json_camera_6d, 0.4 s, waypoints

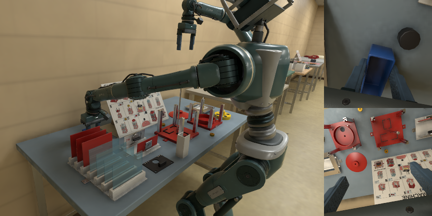R 125 -322 1126, -6 94 33, -63 22 -74, 110. L -352 132 1072, -16 89 42, -64 23 -74, 39. Base. Camera 1255, 6 -94 -33
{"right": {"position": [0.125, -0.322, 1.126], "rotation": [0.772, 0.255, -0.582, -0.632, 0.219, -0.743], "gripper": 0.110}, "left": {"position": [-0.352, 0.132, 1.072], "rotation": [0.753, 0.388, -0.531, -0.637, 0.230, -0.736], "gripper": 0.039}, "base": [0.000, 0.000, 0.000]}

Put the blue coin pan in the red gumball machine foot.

{"right": {"position": [0.126, -0.345, 1.118], "rotation": [0.772, 0.255, -0.582, -0.632, 0.219, -0.743], "gripper": 0.110}, "left": {"position": [-0.351, 0.109, 1.064], "rotation": [0.754, 0.388, -0.531, -0.637, 0.230, -0.736], "gripper": 0.001}, "base": [-0.001, 0.000, 0.000]}
